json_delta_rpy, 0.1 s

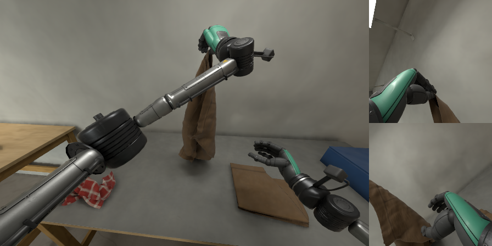R 497 -225 297, 60 79 -10, 80 -59 15, 50, tips 15 14 125, 21 79 125, 4 79 125, -13 80 121, -28 81 109. L 665 -43 624, 88 29 -38, -36 -11 -93, 0, tips 12 -42 125, 22 -48 125, 2 -50 127, -13 -47 122, -28 -49 109. Base. Head 5 25. Camera 117 8 604, 88 8 -47, 9 -100 0

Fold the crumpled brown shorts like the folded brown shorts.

{}
